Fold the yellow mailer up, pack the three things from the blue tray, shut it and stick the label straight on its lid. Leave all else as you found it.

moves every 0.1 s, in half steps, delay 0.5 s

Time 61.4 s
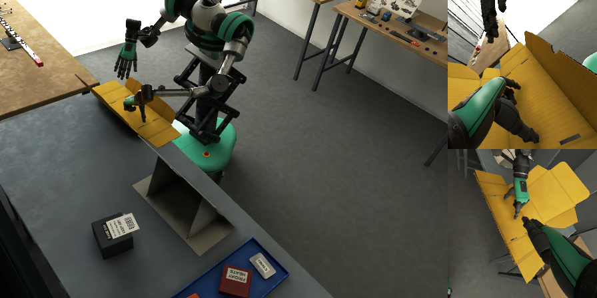C544 R417783673501600506483506402031t557604574i527643597m504655600r482642601l460623585e425785759 L431808619498600500571501430074t515515622i515396624m506456574r490460566l479461560e526762625

Rt454456505r502486461l512477461 Li501513503
Rt477480497m500498493r500501489l505497484
Rt491493498m500500495r500500497l502500494
Rr500500499l501500497
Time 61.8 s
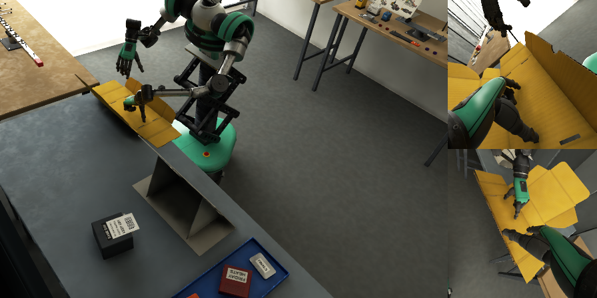C544 R417783673501600506483507402028t572548611i517618618m504565614r486572617l466581604e425785759 L431808619498600500571501430074t515515622i515396624m506456574r490460566l479461560e526762625

Rl500500498
hold
hold
hold
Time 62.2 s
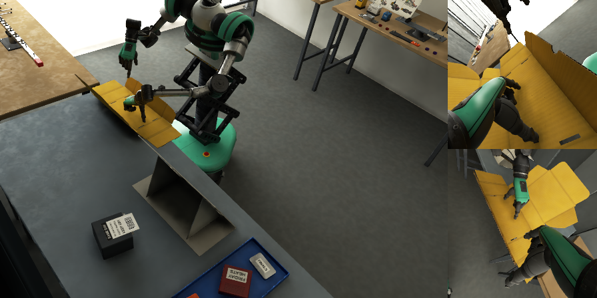C544 R417783673501600506483506402070t517488623i516603625m506543576r490541567l479539562e425785760 L431808619498600500571501430074t515515622i515396624m506456574r490460566l479461560e526762625

Lt499493501
hold
hold
Lt499492502
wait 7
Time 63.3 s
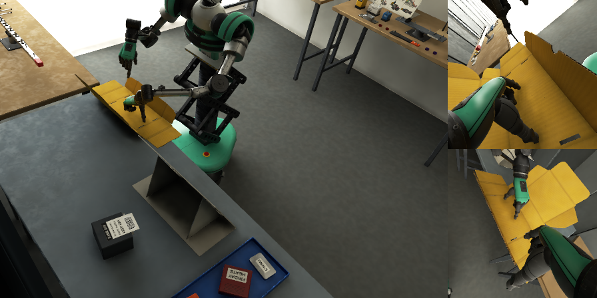C544 R417783673501600506483506402070t515488623i516603625m506544574r490540566l479539560e425785759 L431808619498600500571501430074t515515621i515396624m506456574r490460566l479461560e526762625

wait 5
Lt499493501
R495502496t500505501i499499500
R468502499491494500500t500511502i499493501 Lt499492502
R429504502478486501500t500516501i499489500
R402508505469482502500t500513500i500492499
R395508505467482501500t500510500
R398514488475480502500t500510500i500494499
R401524468487480501500t500506500i500494500
R406532446497480501500t500504500i500494500
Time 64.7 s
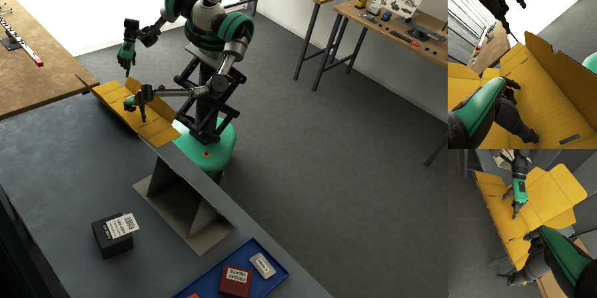C544 R414783673500600502486502401059t515496625i515596627m506544574r490540566l479539560e425785761 L431808619499600500571501430074t515515621i515396624m506456574r490460566l479461560e526762625

R411538435504480502500t500503500i500494500e462468422 Lt499493501
R415540430508480501500t500505500i500493500l500501499e461458409 Li502513503
R415540430510480502500t500498500i500499500e462444403
R424542428508482501500t500501500i500497500 Lt499492502
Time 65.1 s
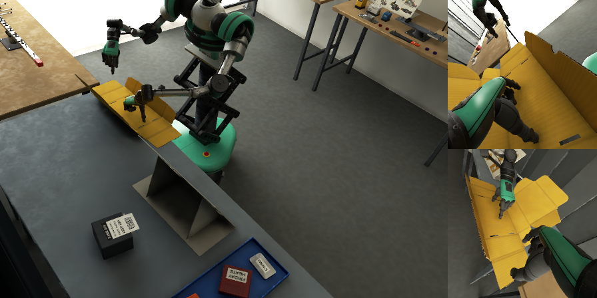C544 R393785672500598483500483402040t515510625i515587625m506544574r490540566l479539560e425784768 L431808619498600500571501430074t514515622i515396624m506456574r490460566l479461560e526762625

R436548426506486502500t500499500i500501500l501500500
R475552426506490502500t500501500
R525550428503496503500i500501500
R553532458499502502500
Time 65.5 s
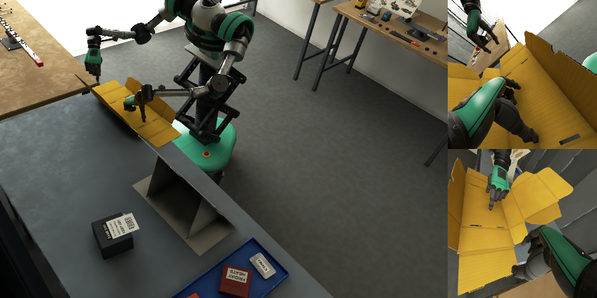C544 R375792660503599486514485402031t515515625i515579625m506544574r490540566l478539559e417777754 L431808619499600500571501430074t515515621i515396624m506456574r490460566l479461560e526762625

R556504502493508501500
R548484536489512500500
R553484543488512497500
R558488536486514496500 Li501513503
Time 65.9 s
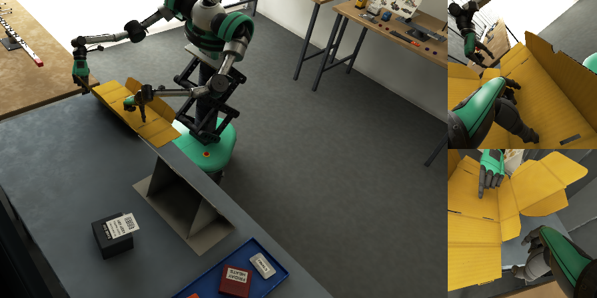C544 R366801646504599490523489403033t515514625i515579625m506544574r490540566l479539559e412764735 L431808619498600500571501430074t515515621i516396624m506456574r490460566l479461560e526762625

R565492526485514495500
R568496510485512495500
R567498492486510496500
R561500474486510498500
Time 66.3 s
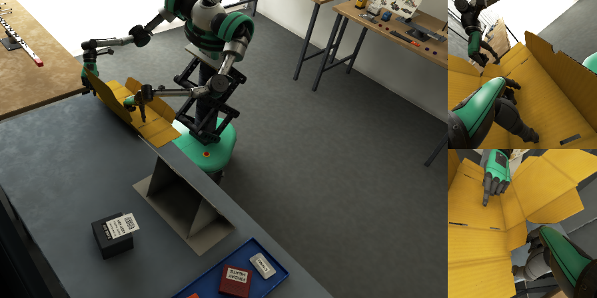C544 R377801647502599484518484403033t515514625i515580625m506544574r490540566l479539559e417773740 L431808619498600500571501430074t515515622i516396624m506456574r490460566l479461560e526762625

R556502461486510498500i501500501
R546508450483510499500
R533512440483506499500
R512512477492502499500
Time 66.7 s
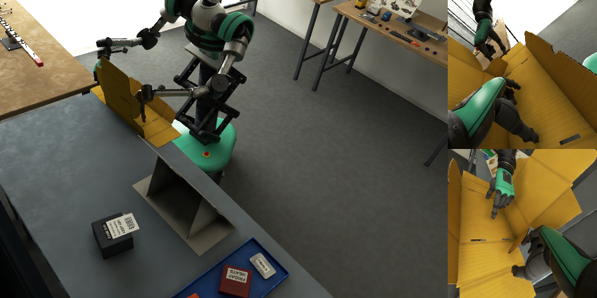C544 R392799651502596472507472404032t515514625i515579625m506544574r490540566l479539559e427786755 L431808619498600500571501430074t515515622i515396624m506456574r490460566l479461560e526762625

R493504541509500500500
R480498592517506501500
R477496608515514500500i500501499e508504578
R480498611510524498500e526508585
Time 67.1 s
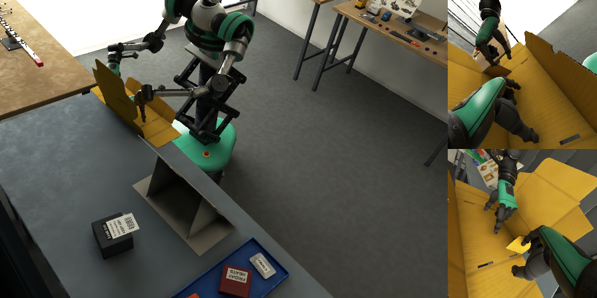C544 R402799643500592462501462408032t515514625i515579626m506544574r490540566l479539559e434790755 L431808619498600500571501430074t515515622i515396624m506456574r490460566l479461560e526762625

R482498612505532498500e543508591
R500504611496528500500e568506604
R523514608483520504500e599500617
R546524599476512505500e622486621
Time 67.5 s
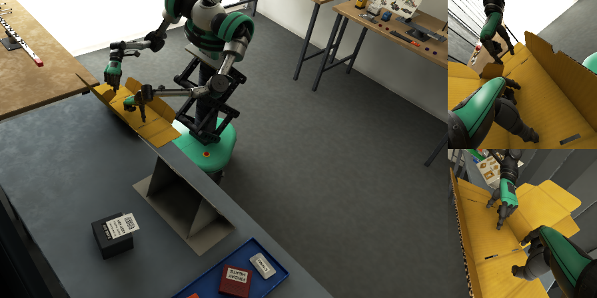C544 R401799653499594466498466406032t515514625i516579626m506544574r490540566l479539559e435791760 L431808619499600500571501430074t515515622i515396624m506456574r490460566l479461560e526762625

R563530586475506507500e628468612
R570530546482504505500e609472571 Lt498493501
R573530493e581494514
R544516454500496500500e526516470 Lt499492502
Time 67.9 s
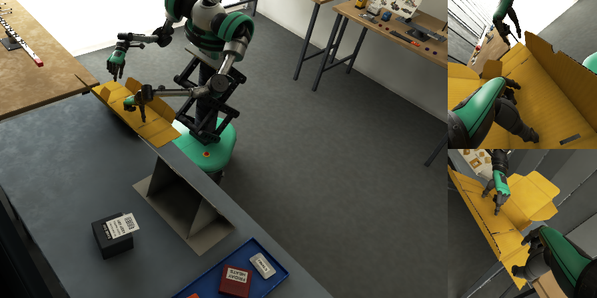C544 R400799676493593465480464409033t515514625i516580625m506544574r490540566l479539559e444792779 L431808619499600500571501430074t515515622i515396624m506456574r490460566l479461560e526762625

R498494445505488498500
R466484448510482498500
R457480449510478498500i499500500
R462484442510476498500
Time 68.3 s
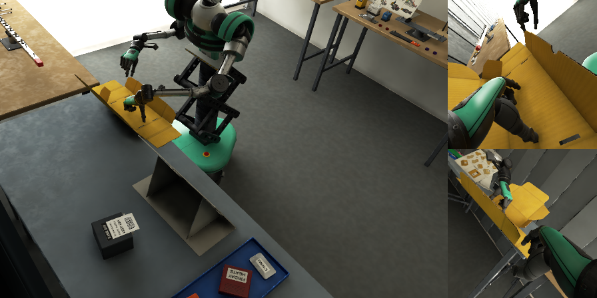C544 R413804689487587452478450416033t515514625i516580625m506544574r490540566l479539559e468788800 L431808619499600500572501430074t514515622i515396624m506456574r490460566l479461560e526762625

R471486435512472498500 Lt499492502
R484490432513468499500e411496429
R497490431513466499500e424492423
R512492438513466499500
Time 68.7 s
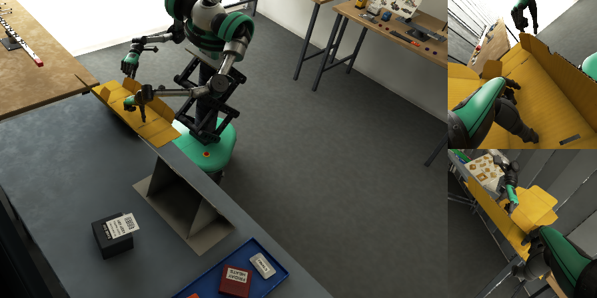C544 R413803679492589454485454413032t515514625i516579625m506544574r490540566l479539559e464792792 L431808619498600500571501430074t515515621i515396624m506456574r490460566l479461560e526762625

R525494448513464501500i500502501
R535498461512464503500 Lt499493501
R544500469514466504500
R525502487512484503500
